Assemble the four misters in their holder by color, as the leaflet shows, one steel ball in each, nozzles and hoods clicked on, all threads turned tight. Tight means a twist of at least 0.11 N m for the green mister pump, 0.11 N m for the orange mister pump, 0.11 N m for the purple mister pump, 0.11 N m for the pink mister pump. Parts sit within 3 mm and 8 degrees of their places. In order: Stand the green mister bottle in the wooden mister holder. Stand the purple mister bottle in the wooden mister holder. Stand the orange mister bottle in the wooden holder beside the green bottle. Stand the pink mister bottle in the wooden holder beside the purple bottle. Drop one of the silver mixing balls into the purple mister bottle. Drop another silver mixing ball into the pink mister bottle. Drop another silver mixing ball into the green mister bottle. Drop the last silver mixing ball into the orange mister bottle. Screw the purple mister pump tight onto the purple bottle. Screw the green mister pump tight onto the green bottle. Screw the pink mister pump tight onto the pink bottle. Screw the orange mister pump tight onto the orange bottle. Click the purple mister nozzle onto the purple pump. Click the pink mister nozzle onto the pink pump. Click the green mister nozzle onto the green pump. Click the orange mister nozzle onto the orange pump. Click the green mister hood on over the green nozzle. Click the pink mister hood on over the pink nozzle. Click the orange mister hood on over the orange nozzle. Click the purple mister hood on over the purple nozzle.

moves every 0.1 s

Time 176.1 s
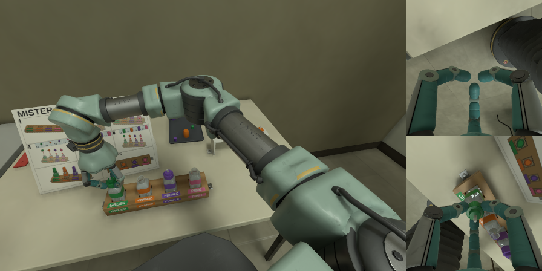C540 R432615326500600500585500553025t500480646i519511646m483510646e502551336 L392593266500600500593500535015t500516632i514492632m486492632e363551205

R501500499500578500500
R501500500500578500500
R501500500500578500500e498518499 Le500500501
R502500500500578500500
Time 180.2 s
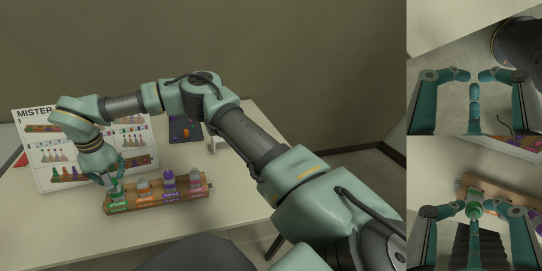C540 R432615326500600500599500513037t500473646i523513647m477514647e502548335 L392593266500600500593500535015t500516632i514492632m486492632e363551205

R501499499499427500500
R501499500499431500500
R501498500500450501500
R501498500500472501500
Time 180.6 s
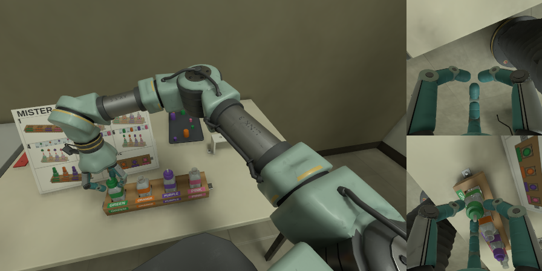C540 R432615326500600500563500578037t500473646i523513647m477514647e502544334 L392593266500600500593500535015t500516632i514492632m486492632e363551205

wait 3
R502499500500500500500
hold
hold
R502498499500503500500t500504500i496498500m504497500
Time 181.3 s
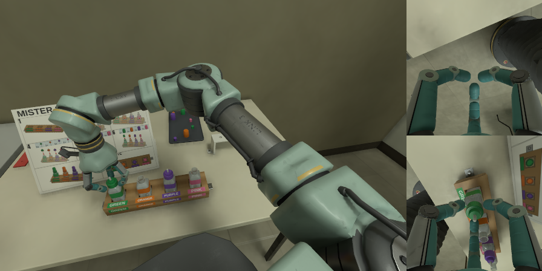C540 R432615326500600500555500583037t500473646i523513647m477514647e502544334 L392593266500600500594500535015t500516632i514492632m486492632e363551205

R501498499500510500500
R501499499500529500500t500504500i496498500m505497500e498508500
R501499500500549500500t500504500i495498500m504498500
R502500499500565500500t500501500i497499499m503499499
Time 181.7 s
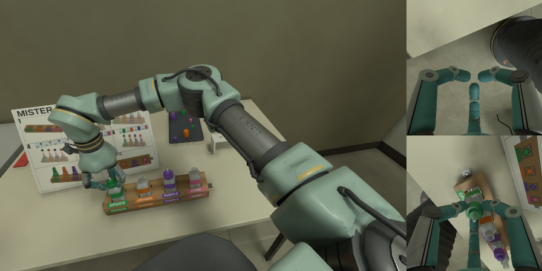C540 R432615326500600500574500567028t500478646i520511647m481511647e502545335 L392593266500600500593500535015t500516632i514492632m486492632e363551205

R502499500500572500500t500504498i493496496m507496496
R502500499500574500500t500508496i488494494m511492494
R501499499500574500500m511492494
R501499499501574500500e497515500
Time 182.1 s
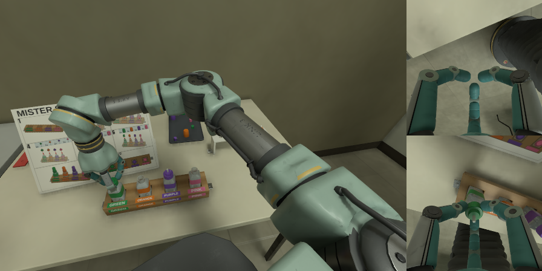C540 R432615326500600500600500493026t500479646i519510646m483511646e502548335 L392593266500600500593500535015t500516632i514492632m486492632e363551205

R501499499501574500500
R502499499500574500500t500508497
R502499500500574500500m510493495
R502499499500574500500
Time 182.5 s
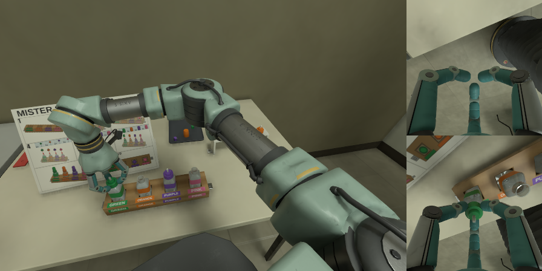C540 R432615326500600500562500422026t500479646i519510646m483510646e503553336 L392593266500600500594500535015t500516632i514492632m486492632e363551205

R501499499500574500500
R501500499500574500500
R501500499500574500500e497519498
R501500500500574500500
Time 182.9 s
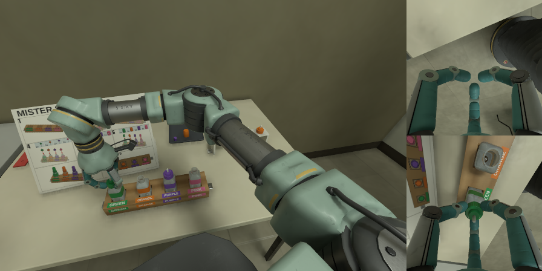C540 R432615326500600500485500401025t500479646i519510646m483510646e502557336 L392593266500600500593500535015t500516632i514492632m486492632e363551205

R502500500500574500500
R502500500500574500500
R502499499500574500500
R501500499500574500500
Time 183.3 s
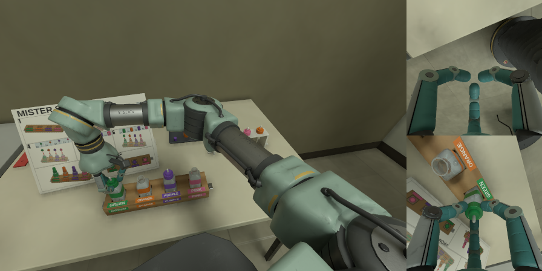C540 R432616327500600500417500444025t500479646i518510646m482510646e502563335 L392593266500600500594500535015t500516632i514492632m486492632e363551205

R501500499500570500500
R501500499500551500500m509492495
hold
R502499499500510500500
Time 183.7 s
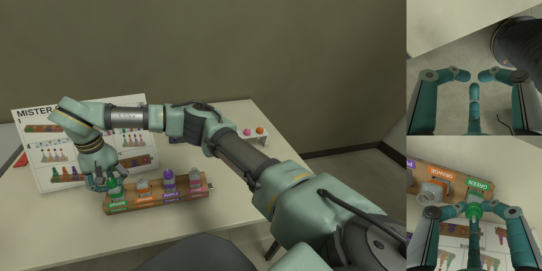C540 R432616326500600500400500505025t500479646i518510646m482510646e501567334 L392593266500600500594500535015t500516632i514492632m486492632e363551205

hold
hold
hold
R502499500500496500500t500504499i495498498m505496498
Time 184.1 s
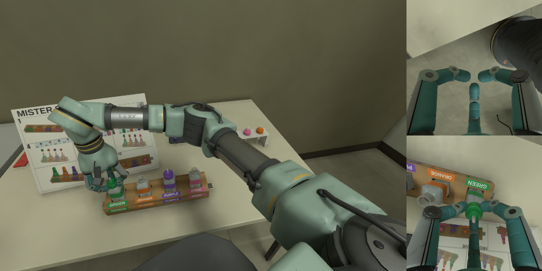C540 R432616326500600500400500507026t500479646i518510646m482510646e501567334 L392593266500600500593500535015t500516632i514492632m486492632e363551205

R502499500500490500500t500501500i500499500m501500500
R502499500500471500500t500499500i501501500m499501500e500497500
R501499500500452500500t500497500i502501500m498501500
R501499500500436500500t500497500i503501500m498501500
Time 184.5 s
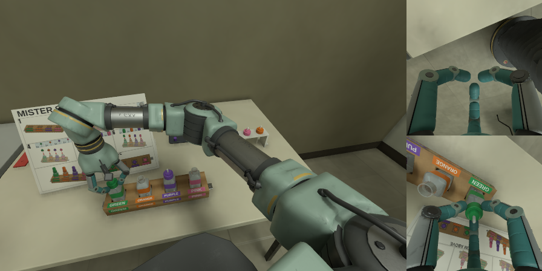C540 R432616326501600500404501473030t500476646i520511646m479511646e502566335 L392593266500600500593500535015t500516632i514492632m486492632e363551205

R501499500500430500500
R502498500500428500500i502501500m498501500
R502498499500427500500t500499500i502501500m498502500
R502498499500427500500t500498500
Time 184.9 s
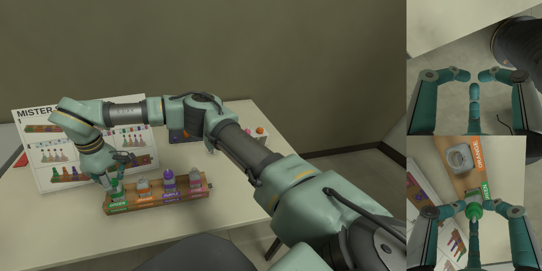C540 R432616326501600500453501412035t500475646i522512646m477512646e502560335 L392593266500600500594500535015t500516632i514492632m486492632e363551205

R501498499500427500500i501501500
R501498500500428500500
R501498500500428500500e498489499
R501498500499427500500
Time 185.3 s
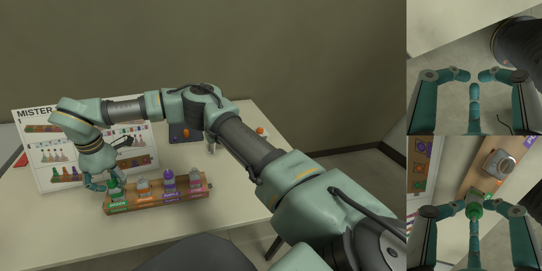C540 R432616327500600501531501405037t500473646i523513646m477513646e502555336 L392593266500600500594500535015t500516632i514492632m486492632e363551205

R501498499499427500500
R502498500500427500500
R502499499500427501500
R502498500500427501500
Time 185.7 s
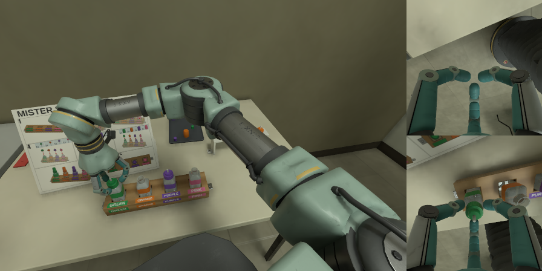C540 R432616326500600500591500458037t500473646i523513646m477513646e502551335 L392593266500600500594500535015t500516632i514492632m486492632e363551205

R502499500500427500500
R501498500500428500500
R501499499500428500500
R501498499500428500500
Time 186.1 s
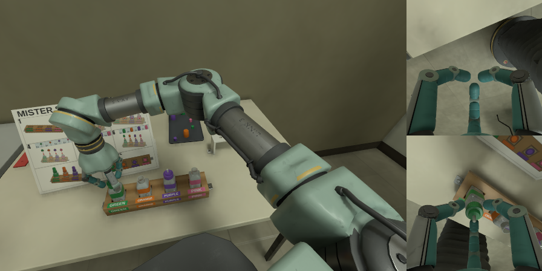C540 R432616326500600500593500536037t500473646i523513646m477513646e502547335 L392593266500600500593500535015t500516632i514492632m486492632e363551205

R501498499500431500500e498496498
R502498500500449500500
hold
hold
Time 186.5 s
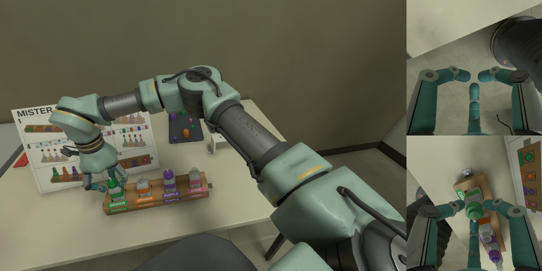C540 R432615327500600500561500579037t500473646i523513646m477513646e502545335 L392593266500600500593500535015t500516632i514492632m486492632e363551205

hold
hold
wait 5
R502499500500503500500t500504500i496498500m504498500
R502499500500510500500
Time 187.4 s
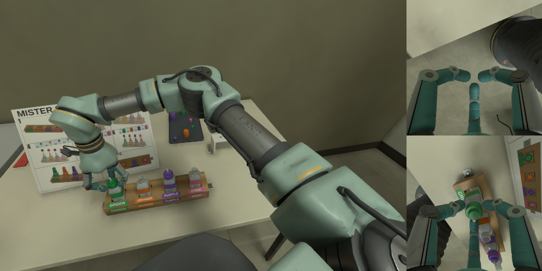C540 R432615327500600500562500579033t500475646i521512646m478512647e502545335 L392593266500600500594500535015t500516632i514492632m486492632e363551205

R502499500500529500500t500504500m504498500
R502499499500549500500t500504500i496498500m504498500
R502499499500565500500t500501500i499500500m501499500
R502499499500571500500t500503499i495497498m505497498
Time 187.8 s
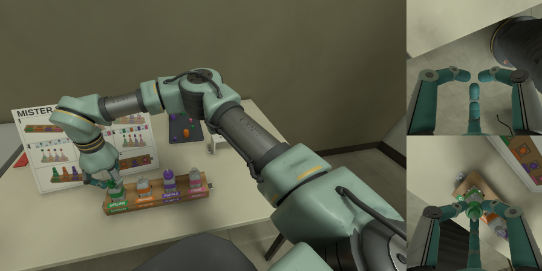C540 R433615327500600500593500537028t500478647i520511647m481511647e502547335 L392593266500600500593500535015t500516632i514492632m486492632e363551205

R501499500500573501500t500507497i490495495m509494495
R501499500500574501500t500509496i488494494m511493494
R501499500500574500500
R502499499500574500500
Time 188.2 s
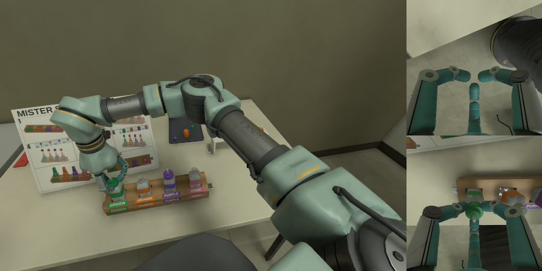C540 R433616327500600500590500457025t500479646i519510646m483510646e503550336 L392593266500600500593500535015t500516632i514492632m486492632e363551205

R502499499500574500500e497517500
R501499499500574500500m509494496
R501499499500574500500
R501499500500574500500
